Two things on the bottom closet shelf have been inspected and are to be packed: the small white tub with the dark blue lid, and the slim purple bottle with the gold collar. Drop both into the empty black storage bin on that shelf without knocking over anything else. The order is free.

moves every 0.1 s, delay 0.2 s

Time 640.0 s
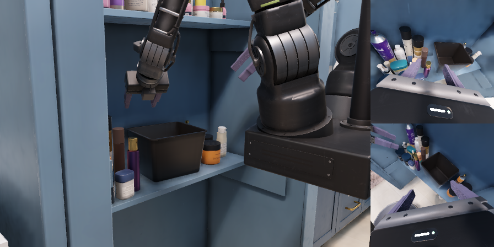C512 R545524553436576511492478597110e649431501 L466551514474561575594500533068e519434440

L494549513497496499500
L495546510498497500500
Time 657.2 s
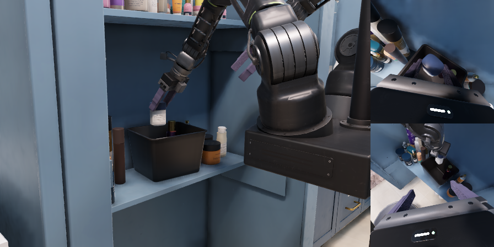C512 R545523553436576511492479597110e649431501 L475557575451581532555500584061e533455487

L494527503
L492535505
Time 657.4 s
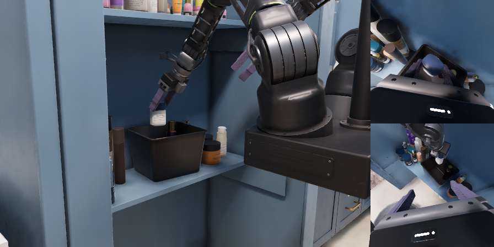C512 R545523553436576511492479597110e649431501 L475559576451581532555500584061e532458488

L490542506e500533520
L489545506501501501500e500537520
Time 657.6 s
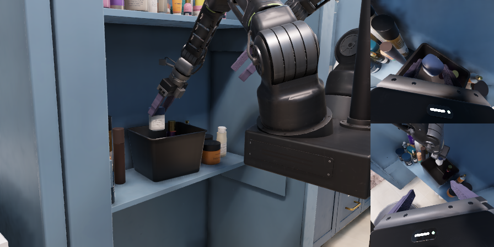C512 R545523553436576511492479597110e649431501 L473569578451581532555500584061e531464492

L490546506
L493545504
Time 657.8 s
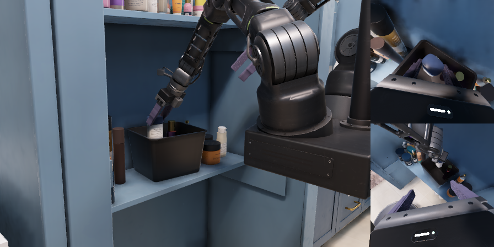C512 R545524553436576511492479597110e649431501 L471576579451581532555500584061e531472496

L496541502
L498535500
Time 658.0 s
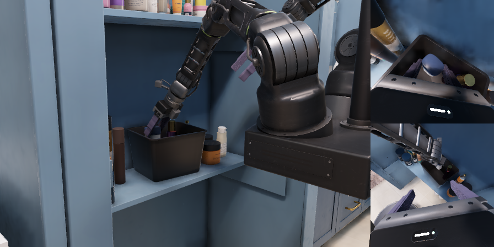C512 R545523553436576511492479597110e649431501 L469590581451581533555500583061e530480499

L500526499
L501516499
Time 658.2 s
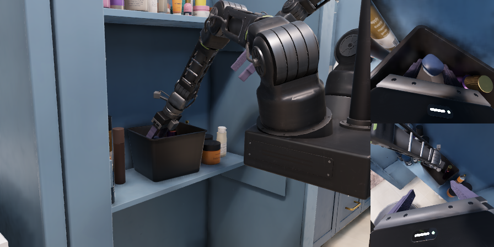C512 R545523553436576511492479597110e649431501 L468596581451581533555500583061e530487501

L500507499
hold
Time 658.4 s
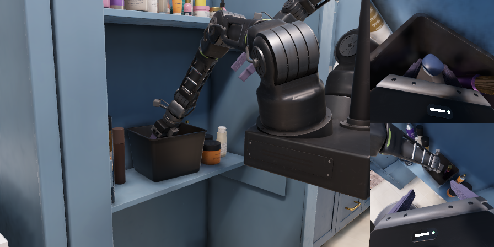C512 R545523553436576511492479597110e649431501 L468602581451581533555500583061e530491502

hold
L500499499500500500511
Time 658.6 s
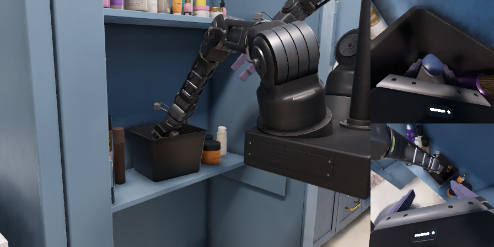C512 R545523553436576511492479597110e649431501 L468603581451581533555500583061e530491502

hold
hold
hold
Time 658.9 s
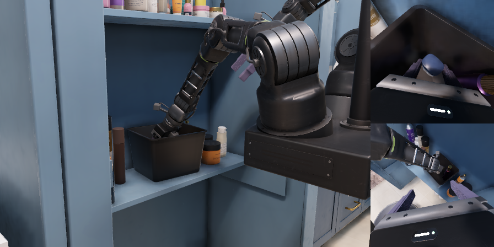C512 R545523553436576511492479597110e649431501 L468603581451581533555500583061e530492502

hold
hold
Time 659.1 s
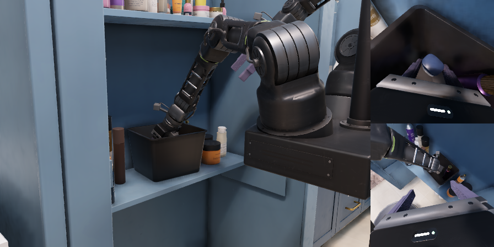C512 R545523553436576511492479597110e649431501 L468603581451581533555500583072e530491502

L500498499
L501491498
L502483497
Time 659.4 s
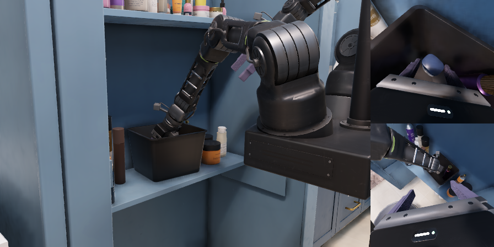C512 R545523553436576511492479597110e649431501 L468603581451581533555500583072e530491502

L504473497
L505464496
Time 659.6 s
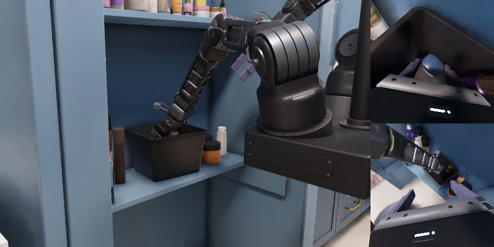C512 R545523553436576511492479597110e649431501 L468599580451581533556500583072e531488502

L506458496
L506456495e505467489
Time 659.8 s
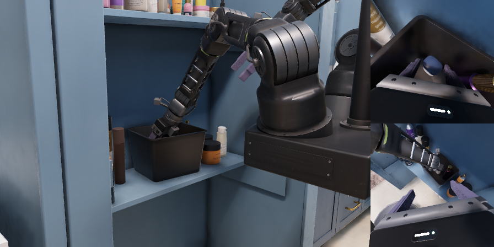C512 R545523553436576511492479597110e649431501 L470592580451580533556500583072e531481500

L507456493e507466487
L509456490500501501518e507464483
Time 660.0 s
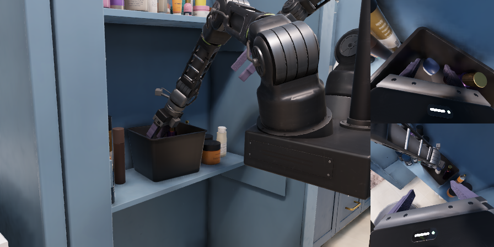C512 R545524553436576511492479597110e649431501 L471584579451580533556500583072e533473497

L512458484501505503500e515461480
L515462477503508504500
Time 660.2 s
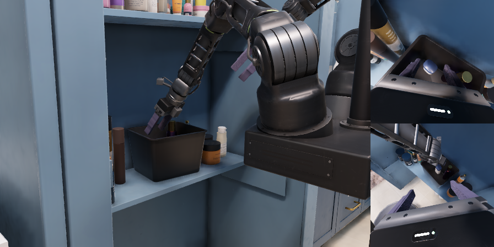C512 R545523553436576511492479597110e649431501 L473572577451580534556500583072e534465494

L518467470504510505500
L520473466504512506500
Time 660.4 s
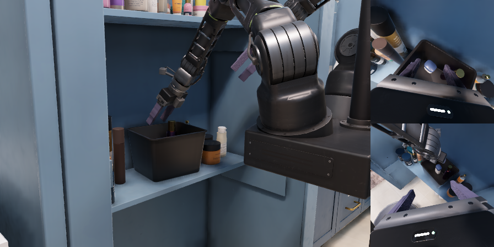C512 R545523553436576511492479597110e649431501 L475566574450578537560500580074e540456489

L520477467504512505500
L517480470504511505500e560501489
